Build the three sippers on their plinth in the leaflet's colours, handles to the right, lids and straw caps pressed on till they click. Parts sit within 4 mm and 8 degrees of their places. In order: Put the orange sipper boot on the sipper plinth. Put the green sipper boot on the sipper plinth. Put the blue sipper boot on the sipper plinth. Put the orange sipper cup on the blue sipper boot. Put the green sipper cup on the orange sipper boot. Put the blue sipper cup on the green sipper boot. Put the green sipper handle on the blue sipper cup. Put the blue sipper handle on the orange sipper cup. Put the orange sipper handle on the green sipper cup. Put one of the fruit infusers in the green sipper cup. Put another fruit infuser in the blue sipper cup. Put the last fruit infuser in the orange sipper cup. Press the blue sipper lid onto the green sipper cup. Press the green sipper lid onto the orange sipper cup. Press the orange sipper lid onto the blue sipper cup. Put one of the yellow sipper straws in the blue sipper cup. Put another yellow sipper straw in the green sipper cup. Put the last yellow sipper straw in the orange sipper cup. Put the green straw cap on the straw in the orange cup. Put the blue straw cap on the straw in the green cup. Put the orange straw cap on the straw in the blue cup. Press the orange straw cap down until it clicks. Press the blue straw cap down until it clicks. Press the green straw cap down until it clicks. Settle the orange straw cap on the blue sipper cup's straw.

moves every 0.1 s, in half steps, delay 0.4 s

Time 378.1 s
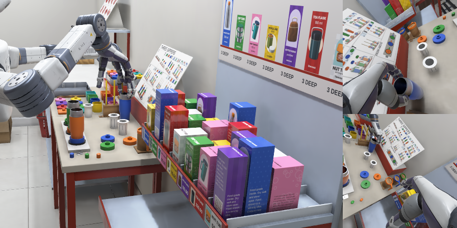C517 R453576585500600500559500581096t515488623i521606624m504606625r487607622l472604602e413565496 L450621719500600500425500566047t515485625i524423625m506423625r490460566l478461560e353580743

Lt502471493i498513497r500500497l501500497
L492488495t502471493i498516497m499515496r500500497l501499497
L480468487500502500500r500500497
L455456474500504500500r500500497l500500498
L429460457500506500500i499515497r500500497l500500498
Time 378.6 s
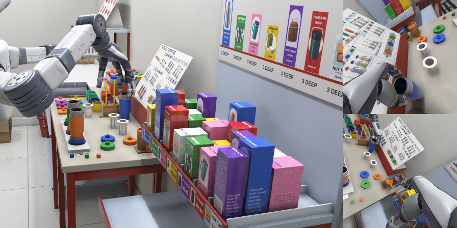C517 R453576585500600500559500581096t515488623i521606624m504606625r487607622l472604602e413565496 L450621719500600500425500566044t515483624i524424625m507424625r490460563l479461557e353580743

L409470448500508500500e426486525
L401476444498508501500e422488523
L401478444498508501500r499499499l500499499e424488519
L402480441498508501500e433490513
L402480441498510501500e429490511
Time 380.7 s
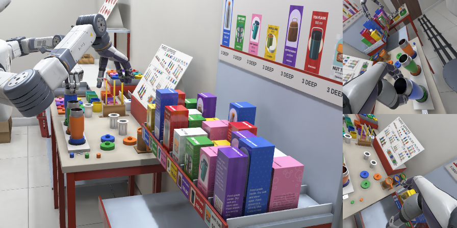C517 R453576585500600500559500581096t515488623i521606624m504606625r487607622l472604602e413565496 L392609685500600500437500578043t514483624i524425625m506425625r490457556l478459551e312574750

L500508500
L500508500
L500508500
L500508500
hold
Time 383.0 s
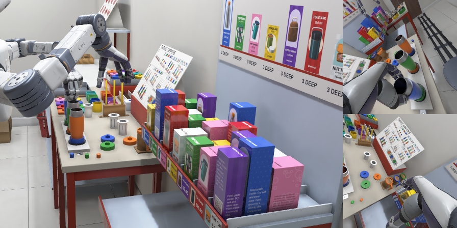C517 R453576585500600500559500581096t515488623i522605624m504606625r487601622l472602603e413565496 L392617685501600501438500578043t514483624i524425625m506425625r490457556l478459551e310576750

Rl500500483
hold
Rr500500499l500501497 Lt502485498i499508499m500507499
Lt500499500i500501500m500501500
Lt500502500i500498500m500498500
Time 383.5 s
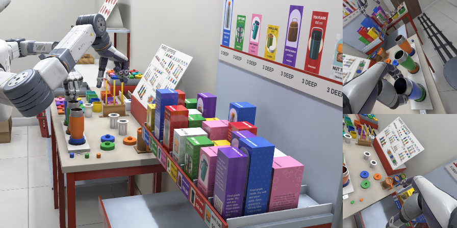C517 R453576585500600500559500581096t515488623i523606624m506606625r490540568l478538564e413565496 L392617685501600501438500578043t514483624i524425625m506425625r490457556l478459551e310576750

Lt500503500i500496500m500496500
Lt500506500i500492500m500492500r500501502l500501501
Li500494500r500503503l500501504
Lt501503500i500497500m500497500r500502506l500501503
Lt501500500r500501504l501501505
R509496506500502500500 L500484504l501501504
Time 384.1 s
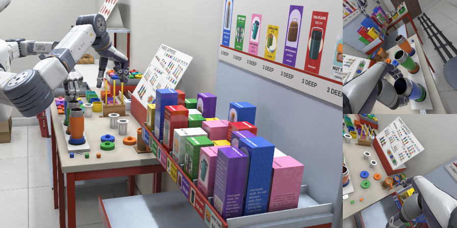C517 R453576585500600500559500581096t515488623i523606624m506606625r490540567l478539560e413565496 L392617685501600501438500578050t514487625i524421625m506422625r490457556l478459551e310576750

R524486520 L501454506500498500500t500499500r500500502l501501504
R529484524500504500500 L503444508500496500500r500500502l500500502
R519490516 L503466505r500500502
R506498506 L501490502r500500502l500500501
Lr500500502
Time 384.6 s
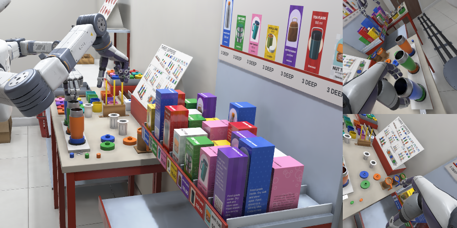C517 R455574586500600500560500580096t515488623i523606624m506606625r490540567l478539560e415564498 L392613686501600501437500578058t515490625i524417625m506417626r490460562l479461558e310575750

hold
R505502504t500505501i500492501m500494500 L500494504500498500500
R532516525500502500500t500512501i500485501m500488500 L505464527500486500500
R561534549500506500500t500513501i501486501m500488500e535498542 L514428553498474501500
R581546565500508500500t500512500i501496500m500488500e544498555 L519406568498464501500
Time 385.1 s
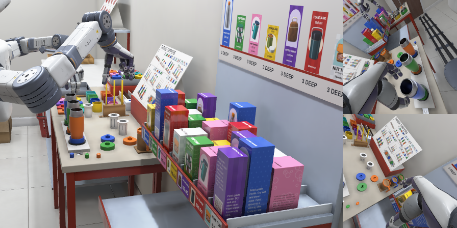C517 R457573588500600500561500579096t515488623i523606624m506606625r490540566l478539560e417564501 L392609686501600501436500577058t515490625i524417625m506417626r490460565l479461560e311574750

R584548570499508498500t500505500i500496500m500495500 L519402573498462501500e496482498
R584548570499508498500t500504500m500495500 L517402572501462502500e504480500
R583546569500508500500t500508500i500496500r500501499l501500499 L517402569501464502500
R582546567502508499500t500501500i500501500m500499500l501500500 L516412563501466502500
R583548569502508499500t500499500i500500499m500499500 L514426557500470500500
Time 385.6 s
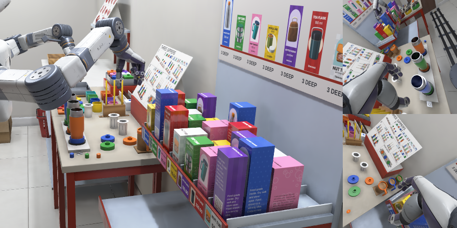C517 R469579597500600500564500577073t515503624i524591626m506591625r490540566l478539560e423563507 L395595696501600500424501565058t515490625i524417625m506417626r490460566l479461560e309573749

R584548570501508497500i500500499 L510464543500478500500
R583546569499510498500t500499500i500499500 L507500526500486500500
R582546567499510498500 L503516512
R583548569501508497500 L500510504
R583552569501508497500e518510602
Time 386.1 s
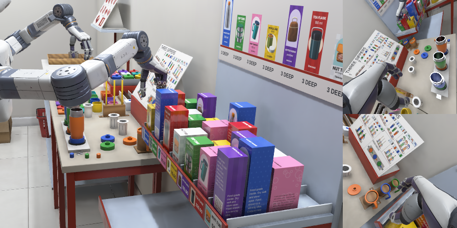C517 R488591614499600500568501573066t515506624i524588625m506588625r490541566l479539559e433566525 L398574712500600500409500541058t515490625i524417625m506417626r490460566l479461560e312568750

R581558565501508497500 Le497498499
R573566561501508497500 L500500500
R563578552502508499500
R549578540501508497500
R532578525499508498500
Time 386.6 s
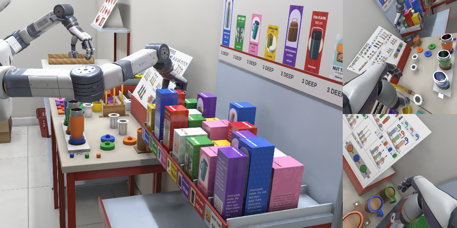C517 R508602630499600500573501568066t515506624i524587625m506587625r490541566l479539559e440569548 L399576714500600500407500537058t515490625i524417625m506417626r490460566l479461560e311568749

R517568513
R508554505502504499500
R504532502
hold
hold
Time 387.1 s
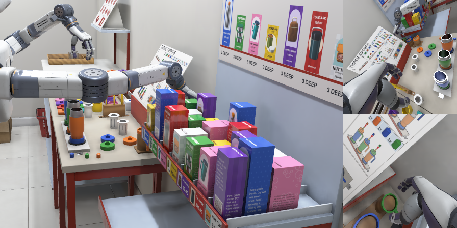C517 R520622640499600499578501563066t515506624i524587625m506587625r490541566l479539559e439577572 L399576714500600500407500537058t515490625i524417625m506417626r490460566l479461560e311568749

hold
R497510499
R497522499e502502496
R497532499e500508496
R500528500
R497520499
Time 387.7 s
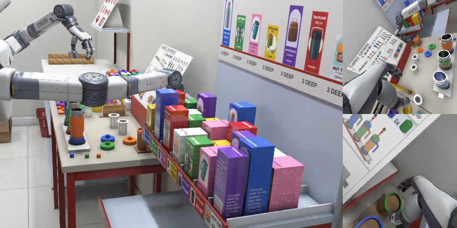C517 R521626641500600500578500562066t515506624i524587625m506587625r490541566l479539559e439580573 L399576714500600500407500537058t515490625i524417625m506417626r490460566l479461560e311568749

hold
R500500500
hold
hold
Rt500505500i500495500m500495500
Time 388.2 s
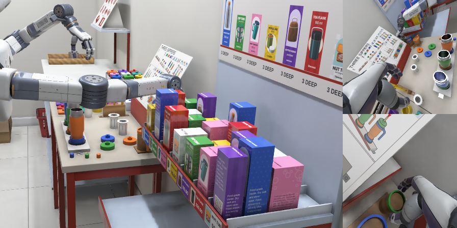C517 R520632640500600500578500562066t515506624i524587625m506587625r490541566l479539559e439582572 L399576714500600500407500537058t515490625i524417625m506417626r490460566l479461560e311568749

hold
Rt500505500i500495500m500495500
Rt500504500i500495500m500495500
Rt500499500i500495500m500499500
Rt500503500i500499500m500499500
Rt500512499i500497500m500496499r500500498l500500499
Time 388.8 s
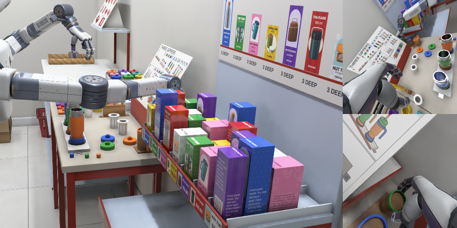C517 R520632640500600500578500562058t515510624i524583625m506583625r490541566l479539559e439582572 L399576714500600500407500537058t515490625i524417625m506417626r490460566l479461560e311568749

Rt501520498i499493499m500492498r500500497l500500497
R500482500t501521497i499491499m500490498
R500450500t501521497i499489499m500488498r500500497l501500497
R500414500i499489499r500500497
R499394498l501501498
R500380500t502521497r500500497l500500498
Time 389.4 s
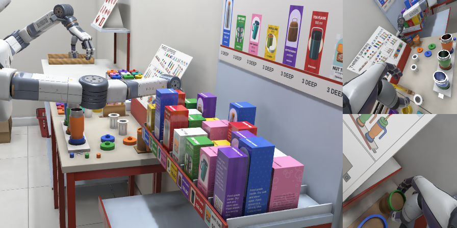C517 R520632640500600500578500562054t515512624i524581625m506582625r490541564l479539558e439582572 L399576714500600500407500537058t515490625i524417625m506417626r490460566l479461560e311568749

R500376500
R497378502498498501500r500501497l500500498
R492378503
R474386511e487434513
R448402518r499501499l500501499e493446478
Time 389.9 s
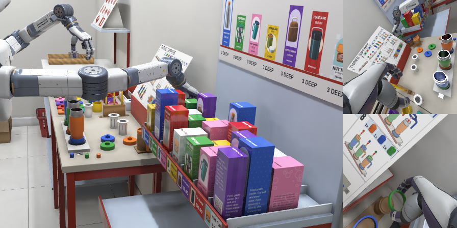C517 R521609640500600500578499562053t515512624i524580625m506581625r490540559l479540554e439570573 L399576714500600500407500537058t515490625i524417625m506417626r490460566l479461560e311568749

R421428528
R400460532
R389484538r500501499l500501499
R385500539
R384506541
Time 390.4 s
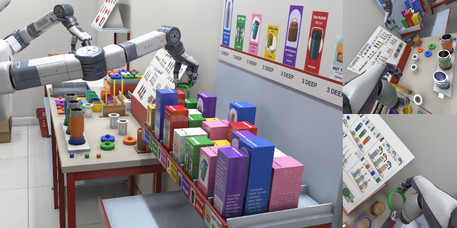C517 R516584643500600500578500563053t516512624i524580625m506581625r490541557l479540552e437557575 L399576714500600500407500537058t515490625i524417625m506417626r490460566l479461560e311568749

R383510542e499494479
R383510542e497488492
R384510541e497486502
R384508541500498500500e496488512
R384508541e496488519
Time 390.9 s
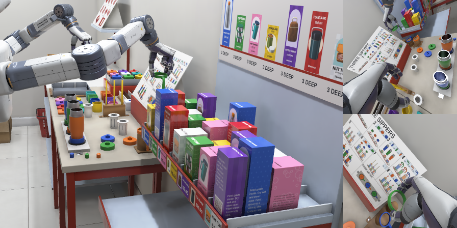C517 R487579652500600500578500563053t516512624i524580625m506581625r490543556l478542551e438555563 L399576714500600500407500537058t515490625i524417625m506417626r490460566l479461560e311568749

R383508542e495488529
R384508541e493486538
R384508541e490484541
R384508541e487482548
R384508541499498503500e484482554
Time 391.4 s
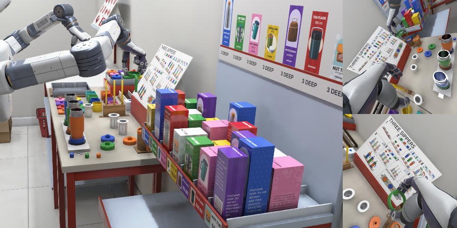C517 R459582662501600500577499563053t516512624i524580625m506581625r490543556l478542551e437552566 L399576714500600500407500537058t515490625i524417625m506417626r490460566l479461560e311568749

R384510541
R383508540
R383508540
R386514540e466480571
R388526539e460474572
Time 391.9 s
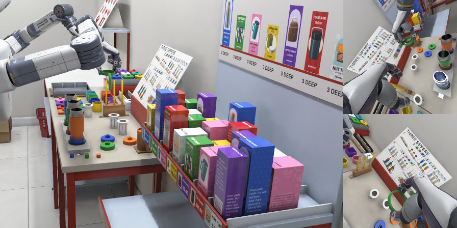C517 R434583671501600500577500564053t516512624i524580625m506581625r490543556l478542551e435548575 L399576714500600500407500537058t515490625i524417625m506417626r490460566l479461560e311568749

R397544536e462486568
R411566532e469508564
R438582522
R465588512500498500500t500521497
R486580504
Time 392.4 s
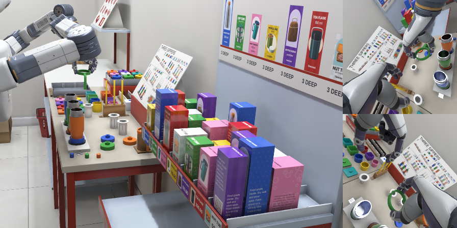C517 R406587680500600500577500564053t516512624i524580625m506581625r490543556l478542551e428544592 L399576714500600500407500537058t515490625i524417625m506417626r490460566l479461560e311568749

R498564501
R500540500
R500518500
hold
R500500500
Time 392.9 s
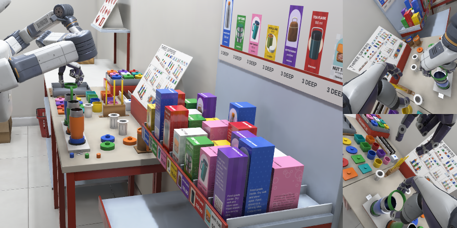C517 R392605685500600499576500564053t515512624i524580625m506581625r490543556l478542551e423549603 L399576714500600500407500537058t515490625i524417625m506417626r490460566l479461560e311568749

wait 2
R502504503495500508500
R507508507490500514500
R507508507487500517500
R506506506490500514500
R501504502494500509500
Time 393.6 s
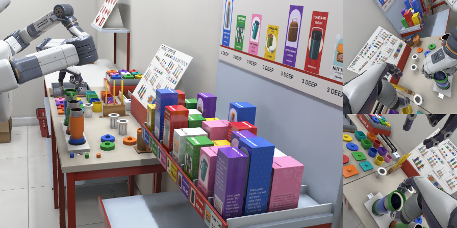C517 R392610685500600499576500565053t515512624i524580625m506581625r490543556l478542551e424553604 L399576714500600500407500537058t515490625i524417625m506417626r490460566l479461560e311568749

R500504500
R495504496
R494502494
R494502494504500495500t502522497
R495502496508500490500e500486496
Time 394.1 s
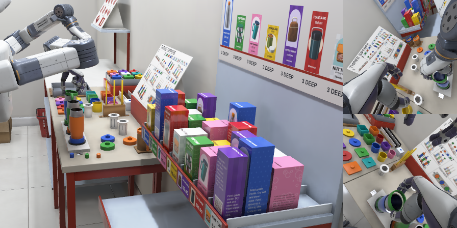C517 R393612686490599492576513564053t515512624i524580625m506581625r490543556l478542551e425555604 L399576714500600500407500537058t515490625i524417625m506417626r490460566l479461560e311568749

R496506498510500489500
R496506498510500489500
R499508498508500490500
R500508500506500491500
R500506500504500495500
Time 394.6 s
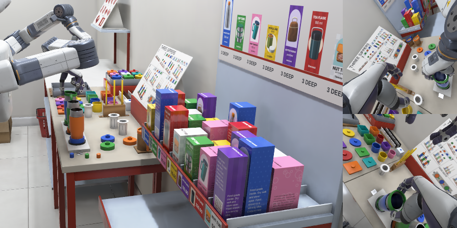C517 R392612685492599494576510564053t515512624i524580625m506581625r490543556l478542551e425555604 L399576714500600500407500537058t515490625i524417625m506417626r490460566l479461560e311568749

R500502500
hold
hold
R500510500
R500518500e503524505
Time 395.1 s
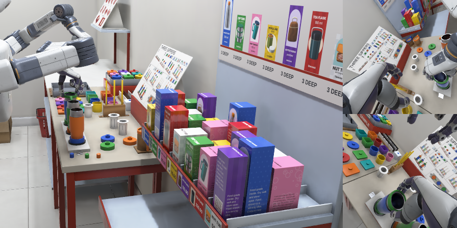C517 R392614685499600500576500565053t515512624i524580625m506581625r490543556l478542551e424554604 L399576714500600500407500537058t515490625i524417625m506417626r490460566l479461560e311568749

R500524500e504536507
R500520500e505534504
R500512500e502520503
R500504500501500497500e501508502
R500502500
